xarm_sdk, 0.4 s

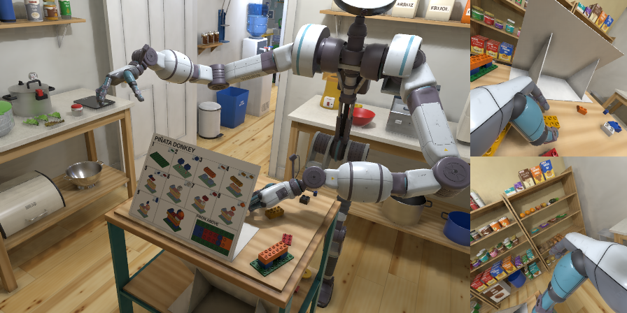R 680 -692 1200, 52 62 -59, 76 -64 0, 119, tips 21 -14 152, 30 130 154, 6 130 155. L 609 -154 905, -4 -82 -57, -100 4 1, 28, tips 22 -24 153, 22 -91 154, 9 -55 93. Base. Camera 1573 312 1628, -78 -43 -45, -51 86 6
right.set_servo_cartesian([680.4, -692.3, 1200.1, 179.7, -54.0, 50.1])
right.set_gripper_position(850)
right.move_thumb(21.3, -13.6, 151.9)
right.move_index(29.9, 129.6, 153.6)
right.move_middle(5.8, 130.3, 154.5)
left.set_servo_cartesian([609.4, -154.3, 904.5, 179.1, -55.2, -91.6])
left.set_gripper_position(199)
left.move_thumb(21.7, -24.4, 153.5)
left.move_index(21.9, -90.8, 154.4)
left.move_middle(8.8, -54.5, 93.1)
base.move(0.0, 0.0, 0.0)

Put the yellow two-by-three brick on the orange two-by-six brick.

right.set_servo_cartesian([680.2, -692.0, 1200.5, 179.7, -54.0, 50.2])
right.move_thumb(21.2, -13.5, 151.9)
right.move_index(30.0, 129.5, 153.6)
right.move_middle(5.7, 130.2, 154.5)
left.set_servo_cartesian([608.5, -161.0, 894.9, 179.1, -55.2, -91.5])
left.set_gripper_position(201)
left.move_thumb(22.5, -24.4, 153.7)
left.move_index(21.8, -90.7, 154.4)
left.move_middle(8.8, -54.5, 93.2)
base.move(0.0, 0.1, 0.0)
